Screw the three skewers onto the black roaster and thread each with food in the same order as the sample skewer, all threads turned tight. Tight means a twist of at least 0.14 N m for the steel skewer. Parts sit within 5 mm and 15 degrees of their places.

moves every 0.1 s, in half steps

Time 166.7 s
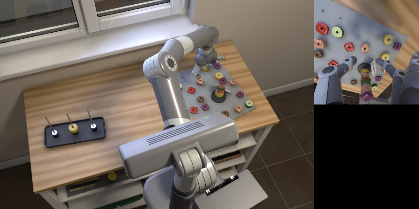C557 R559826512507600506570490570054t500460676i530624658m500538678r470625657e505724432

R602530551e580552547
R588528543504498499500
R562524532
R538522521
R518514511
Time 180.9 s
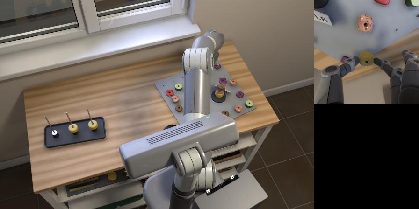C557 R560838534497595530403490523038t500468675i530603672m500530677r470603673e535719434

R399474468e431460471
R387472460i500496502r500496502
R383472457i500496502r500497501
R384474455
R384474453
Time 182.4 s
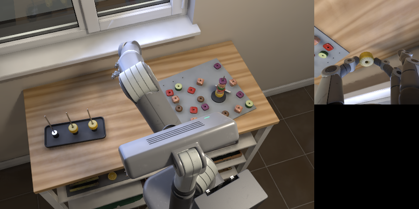C557 R466817494497595530403490522038t500468675i530594677m500530677r470595676e485696393

R391478436e458500443
R393478437500498500500e464502444
R395478436e465504447
R394476433e465506447
R395476431e466510449
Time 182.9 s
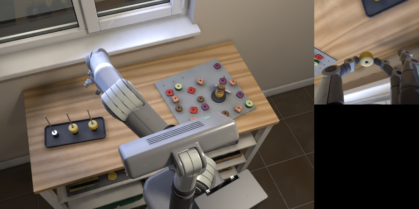C557 R435810476496595530403490521038t500468675i530594677m500530677r470595676e474696377

R397478430e470514452
R399480430e469516454
R398478428e471516457
R398478426e472518459
R401478423e471522461
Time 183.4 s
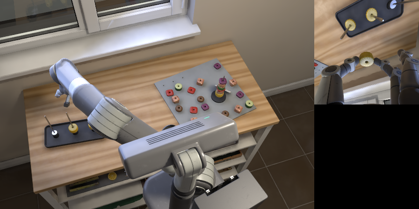C557 R406804457497595530403490521038t500468675i530594677m500530677r470595676e465701364

R403478423e471526463
R403480423e470530467
R410482427e473530472
R421484434e475528478
R438486445e480524484
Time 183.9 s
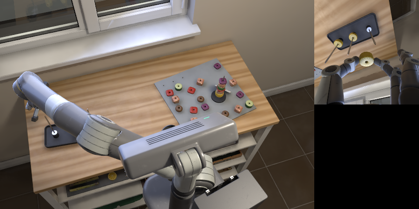C557 R380799436497595530403490521038t500468675i530594677m500530677r470595676e457709355

R456490463e486520490
R473494478
R488498490
hold
hold
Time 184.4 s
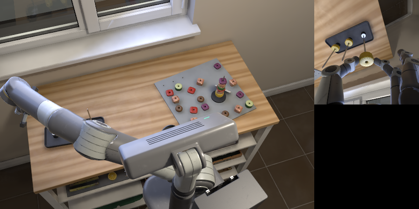C557 R373797431497595530403490521038t500468675i530594677m500530677r470595676e455712354

R502514501
R500528500
R500534500
R500534500
R500534500
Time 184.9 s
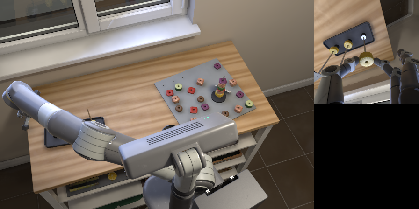C557 R373803431497596529403490521038t500468675i530594677m500530677r470595676e454714354

R500534500
R500540500504500499500
R501546498509500498500
R499558496513498497500
R501570498518500497500
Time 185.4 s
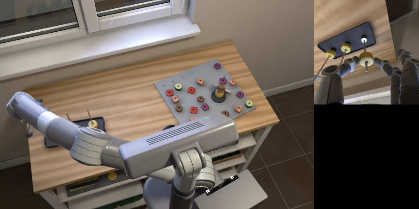C557 R373817430498594535403490520038t500468675i530594677m500529677r470595676e450720351

R501574498518500497500e474552458
R499572498515500498500e477552463
R501568498511500499500
R502564501t500506499m500492498
R500554500t500502500m500497500
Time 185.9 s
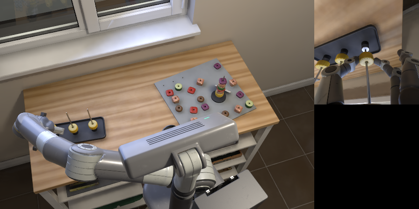C557 R373837430501589545402491520038t500468675i530594677m500529677r470595676e444733345

R500538500t500499500m500501500
R500520500t500498500m500502500
Rt500497500m500503500
Rt500496500m500504500
Rt500493500i500515492m500507500r500514493
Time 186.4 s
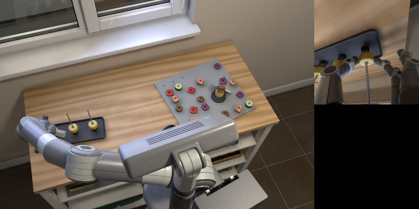C557 R373842430500589545402491520044t500465676i530594677m500532678r470595676e443736345

Rt500495500i500519489r500520489
R501498498i500519489r500520488
R499486489t500498500i500516489r500515489
R496472476i500511491r500510492
R498466468i500507494r500507494
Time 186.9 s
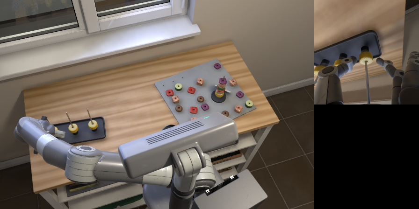C557 R373839427500589545402490519056t500459676i530620661m500539678r470620661e444733343

R505466468498498499500i500505496
R523472469496494501500
R550480470494492500500r500501499
R579484470492488500500
R603486475487482501500
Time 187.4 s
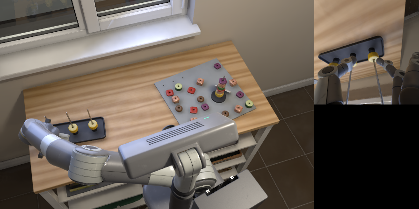C557 R380832419497591542402490514056t500459676i530623659m500539678r470624657e452718338

R617490481483476501500e571396528
R623492491482474499500e577400553
R623496499480472498500e580410578
R621498507480472498500e581424589
R618498516480472497500e571444580
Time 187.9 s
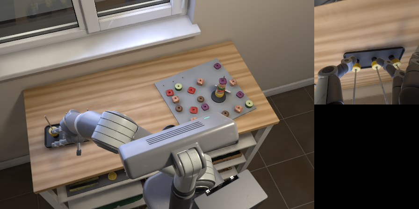C557 R416831415487596523401489488056t500459676i530623659m500539678r470624657e474691353

R614498521481472495500e559462564
R609502526481474495500e552474560
R607502532481476495500e548482565
R608502538483478493500
R612504546485480494500t500503500i500501499m500495500r500499501
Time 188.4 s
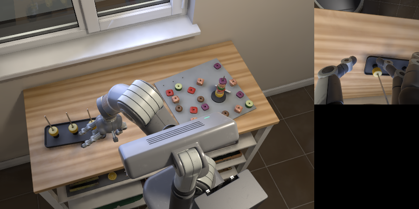C557 R444831421487599506406489467056t500459676i530623659m500539678r470624657e490683370

R616504553487482494500i500502498m500497500r500501500
R616506561489488495500i500501499m500496500r500499501
R610506566495494496500t500501500i500502498m500499500r500500499
R607506569499498498500t500501500i500503497e525508544
R604506573499500498500m500501500r500504496e521510545
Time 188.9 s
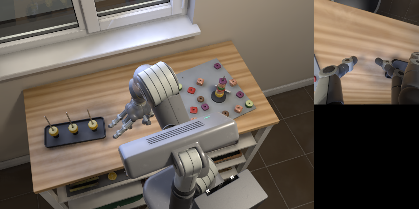C557 R479832437490599496411489456050t500461676i530622660m500535678r470621661e501683385

R600506580r500505496e523514552
R597506583i500504496e524518556
R594506586e521524558
R589506591r500501499e522528562
R583506596e522534564
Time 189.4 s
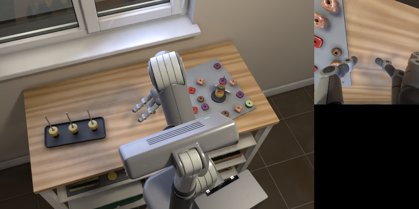C557 R506834461490599495411489456050t500462676i530622659m500536678r470625657e508689401

R577506596e522538562
R563506586e520536555
R549504572e517532544
R533504553e510524532
R520502533
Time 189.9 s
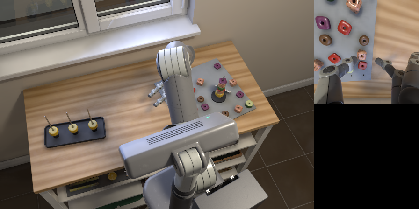C557 R522835482491599495411489456050t500462676i530622659m500536678r470625657e513699416

R508500515
hold
hold
hold
hold
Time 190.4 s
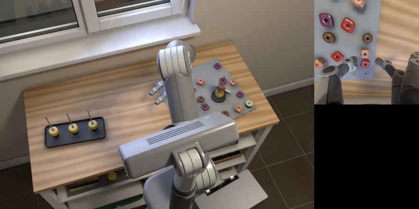C557 R523835484491599495411490456050t500462676i530622659m500536678r470625657e514699417

R500516500500504500500
R500534500500508500500
R500548500500508500500
R500552500500506500500t500504500i500503498m500496500
R501544498t500505500
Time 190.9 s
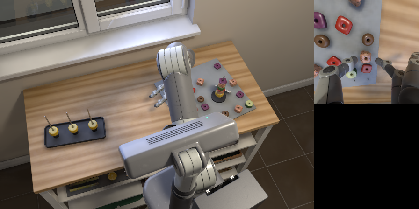C557 R523845484491599495408490461049t500463676i530623659m500535678r470625657e514705421

R500530500m500496500
R500514500502500501500t500505500m500496500
Rt500505500m500496500
Rm500496500
Rt500504500m500496500
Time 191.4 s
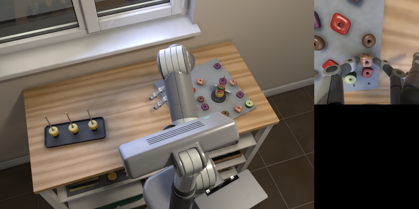C557 R523849484490599496408490462037t500469676i530624657m500529678r470625657e514706423

Rt500504500m500496500
Rt500501500m500499500
R500498500t500503499i500498502m500495498r500498502
R500486500t500505498i500493506m500490497r500494505
R498472499t500507498i500493506m500489497r500493506
R492458500i500492506r500492506e489480478
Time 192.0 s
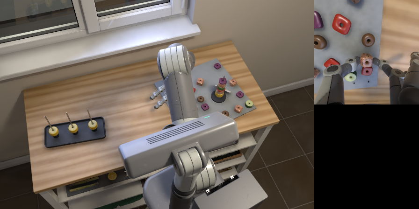C557 R523847484490599496408490461031t500471676i530621660m500526677r470621660e514704422

R481448501t500508498i500492506m500490497r500492506
R455434504i500492506m500490497r500492506
R431426503i500492505r500492505
R405428498500496500500i500492505r500492505
R390434492498492499500i500492505r500492505
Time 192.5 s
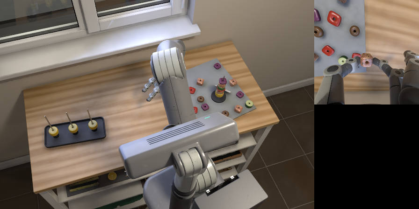C557 R508828485490599497409490460030t500472675i530607670m500525677r470607670e508696411

R383442486498490499500i500492505r500492505e458484457
R381448479500486500500i500493504r500493504e457488459
R379452473500484500500
R381456465498482499500
R382460461498482499500
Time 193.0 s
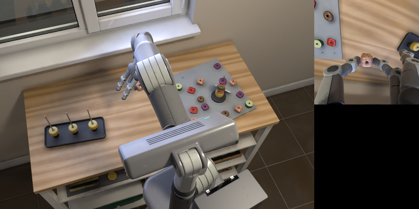C557 R475814478491600495415490448030t500472675i530599675m500525677r470599675e497693400

R382464455499482502500
R383466449499480502500e468496464
R387468444500480500500
R388472440500482500500
R389474436499484502500
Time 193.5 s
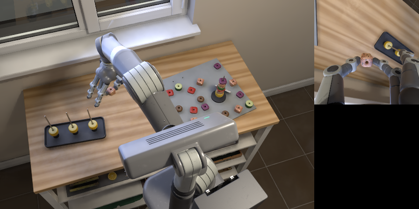C557 R442804464492599493426490434030t500472675i530598675m500525677r470599675e489692390

R392476433500488500500
R391478430500490500500e463510469
R392480426e461512468
R396482427e462514471
R408486437e465518478
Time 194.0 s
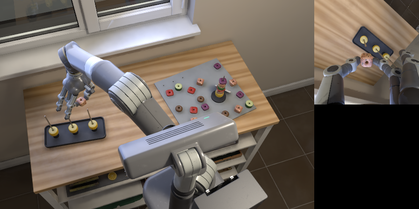C557 R411798445493600493431490429030t500472675i530598675m500525677r470599675e479694382

R421492447e467520483
R441496465
R461498477
R480498490
hold
